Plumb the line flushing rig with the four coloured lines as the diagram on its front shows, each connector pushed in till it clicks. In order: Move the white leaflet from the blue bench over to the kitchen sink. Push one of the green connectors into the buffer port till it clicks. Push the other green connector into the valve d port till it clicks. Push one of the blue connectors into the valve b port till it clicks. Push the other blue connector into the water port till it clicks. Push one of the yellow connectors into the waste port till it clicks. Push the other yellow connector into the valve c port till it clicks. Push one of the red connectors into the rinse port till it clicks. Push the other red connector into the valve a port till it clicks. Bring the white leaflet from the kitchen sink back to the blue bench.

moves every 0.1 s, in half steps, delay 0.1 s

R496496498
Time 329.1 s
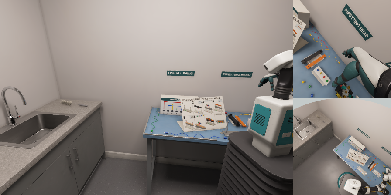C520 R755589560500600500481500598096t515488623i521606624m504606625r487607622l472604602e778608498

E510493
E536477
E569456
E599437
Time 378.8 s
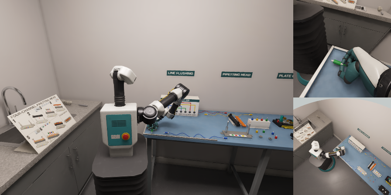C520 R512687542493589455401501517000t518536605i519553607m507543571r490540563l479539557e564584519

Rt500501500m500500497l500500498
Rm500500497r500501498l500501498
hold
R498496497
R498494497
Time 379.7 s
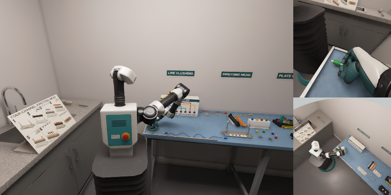C520 R512685542493589455401500514000t518536606i519553607m507544567r490541560l479540554e564583519

R497448490498484504500
R498438484496478505500
R498430477495476506500
R496424471493474505500
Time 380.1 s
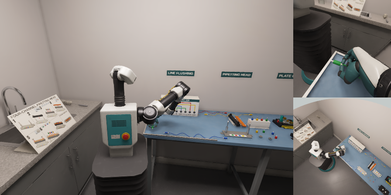C520 R512676540496589454400497503000t518536606i519553607m507544567r490541560l479540554e564579517

R497420465492474506500t500502499
R498416460491472504500t500503499i500497499
R504416458490472503500m500501499r500501499l500500499
R506414457491472501500t501504498i501496498m500501498r500501498
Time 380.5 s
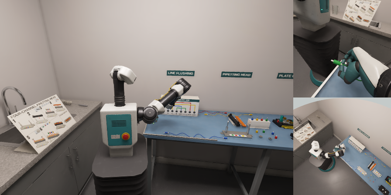C520 R512657532503586449402492482000t518536606i519553607m507544567r490541560l479540554e563570511

R511416457492470499500t501505498m500500497l500501498
R514416458492470496500i501495498m500500497r499501498
R520416459495470493500t500505498r499501498l500501498
R525418460497470490500m500501498
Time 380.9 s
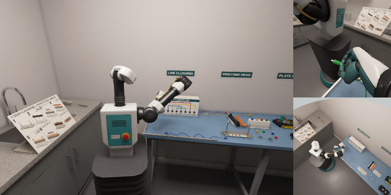C520 R515642525513583446407492464000t518536606i519553607m507544565r490542558l478541552e562564506

R533420460498468487500r500501498
R534420461498468484500
R536422462502468482500
R538426463505468479500
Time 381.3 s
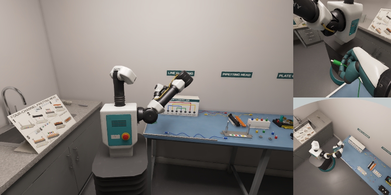C520 R522626517532581451417499444000t518536606i519553608m507545563r490543556l478542551e561555497

R542432465508466477500
R544438469510462476500
R548450478510462476500
R557462486508460477500
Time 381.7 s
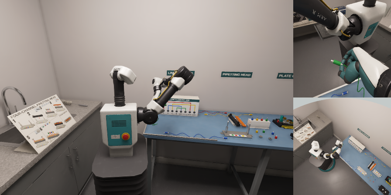C520 R532612510555577466434515426000t518536606i519553608m507545563r490543556l478542551e557547486

R563476499507458478500
R569488510507454478500
R572498522504454478500
R574506531501454477500
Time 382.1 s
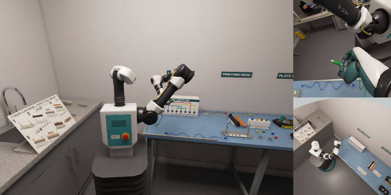C520 R548606511575566494467529410000t518536606i519553608m507545563r490543556l478542551e555543477

R571514540495456479500
R565518547490460483500
R560522550486466488500
R556526551485470493500
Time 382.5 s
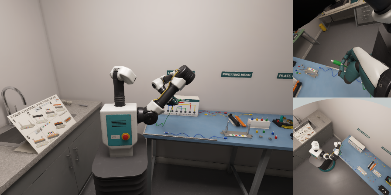C520 R562608519582556512495528404000t518536606i519553608m507545563r490543556l478542551e557546479

R553534553483474500500
R550538556483478507500
R546544561485480513500
R543546563486482518500
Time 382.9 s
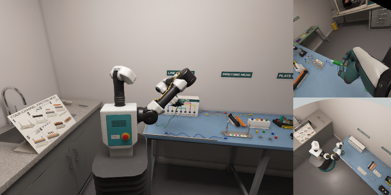C520 R574615530579558521513517402000t518536606i519553608m507545563r490543556l478542551e562551485

R541550564487480519500
R541548564488478521500
R539548565489476523500
R538548564490476524500
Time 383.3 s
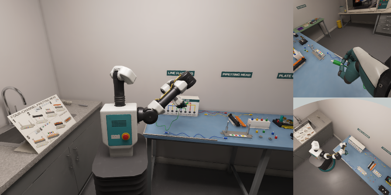C520 R583625544567570525525510404000t518536606i519553608m507545563r490543556l478542551e564557492

R538548566493474525500
R538548566495470523500
R537548565496466522500
R533548563498464521500
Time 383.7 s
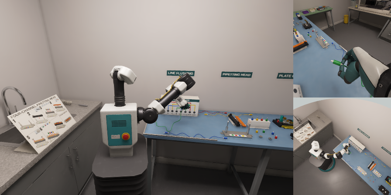C520 R591637558549582531541510409000t518536606i519553608m507545563r490543556l478542551e565561498

R529550561497462520500
R525552559497462517500
R520552555497460517500
R513554550497458517500
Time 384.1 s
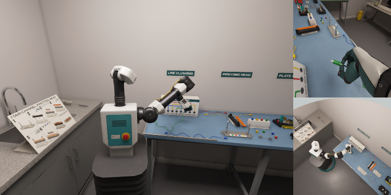C520 R597648571528588538561514422000t518536606i519553608m507545563r490543556l478542551e566567503

R507554544496456515500
R504552539497458512500
R502548533497458510500
R499546530499460508500
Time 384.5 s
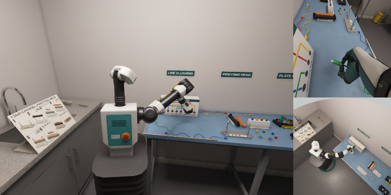C520 R599660581507591540580519443000t518536606i519553608m507545563r490543556l478542551e567572508

R500540524499464506500
R501534519498470504500
R500526514500474503500
R500520510501478502500
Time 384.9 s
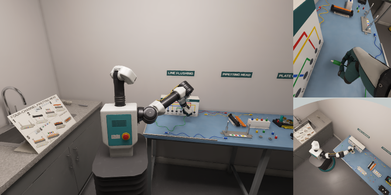C520 R599669587492592538591522465000t518536606i519553608m507545563r490543556l478542551e568578511

R499514506500484500500t500503499i500497499m500500501r500500501
R500508503500490500500i500498499m500499503r500499502l501499502
R498502501500494500500m500499504r500499503l501499503
R497500500500496500500r500499503
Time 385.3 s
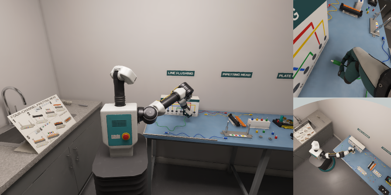C520 R599673589487592536594523476000t517536606i519553608m507545564r490543557l478541551e568580511

Rm500500502
hold
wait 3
R498494497
hold
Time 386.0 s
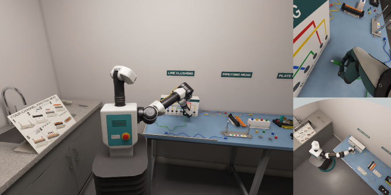C520 R599674589486592536595523478000t517536606i519553608m507544567r490542560l479541554e568580512

hold
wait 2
R498496501
R500498507500498500500
R500500514
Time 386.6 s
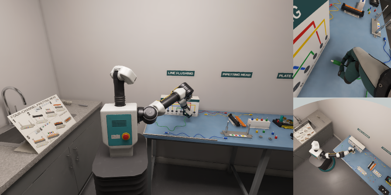C520 R599674589486592536595523478000t517536606i519553608m507544567r490542560l479541554e568580512

R501502522500498500500
R500504524497496500500
R500504524
R500502517
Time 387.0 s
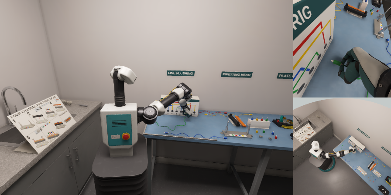C520 R600675594485593535595523480000t517536606i519553608m507544567r490542560l479541554e565582517

R500498510
R500496503
R499496498500498500500
hold
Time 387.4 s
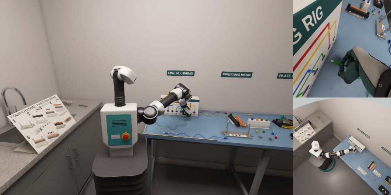C520 R600676597485593534595523480000t517536606i519553608m507544567r490542560l479541554e563584520

hold
hold
R498496501
R499494506497500500500
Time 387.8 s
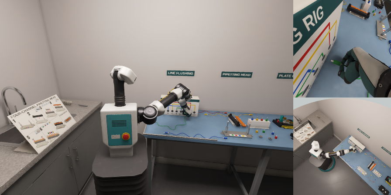C520 R601676597485593534596523481000t517536606i519553608m507544567r490542560l479541554e564584520

R502494513493498500500
R501494519493496500500
R502494520493496500500
R501492519
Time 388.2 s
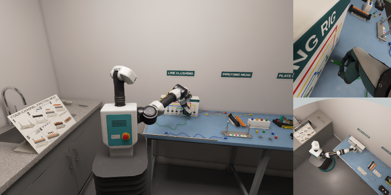C520 R601676601484594530596522482000t517536606i519553608m507544567r490542560l479541554e561586523

R499494513
R498496511
R497496507
R498496504503500500500
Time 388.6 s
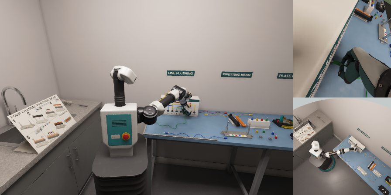C520 R602676604484595528596522482000t517536606i519553608m507544567r490542560l479541554e559589526

R498494501512502499500
R500494500518504497500i501496498
R497496500524504495500t501504499
R497496500528506495500t501505498i501495497m500500499r500500499l500500499
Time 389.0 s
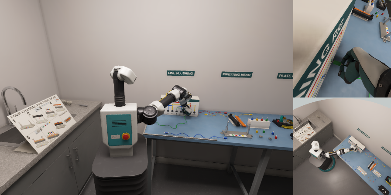C520 R602676605485592536596522482000t517536606i519553608m507544567r490542560l479541554e560588525

R497496500525506497500m500500498r500501498l500501498
R496496501517504500500t502505498i501494497m500500497r500501497
R496494501509500499500l500501498
Rm500501498
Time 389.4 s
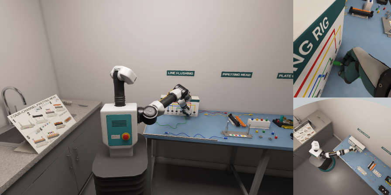C520 R602676605488586549596523482000t516537606i519553608m507544565r490543557l478541552e562586522

R497494500502500499500r500500499
R497494500
hold
hold
R495496503503500500500
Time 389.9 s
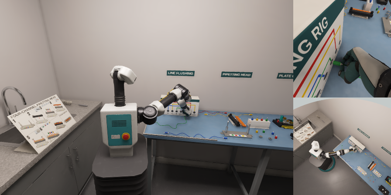C520 R602676605489586550596523482000t517537606i519553609m507545563r490543556l478542551e562586522

R495496506506502501500
R495496511507502500500
R496496515
R497494520
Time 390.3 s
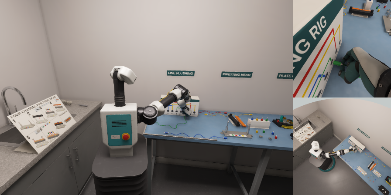C520 R602676606489585552596523482000t516537606i519554609m507545563r490543556l478542551e562586522

R497492520
hold
hold
hold
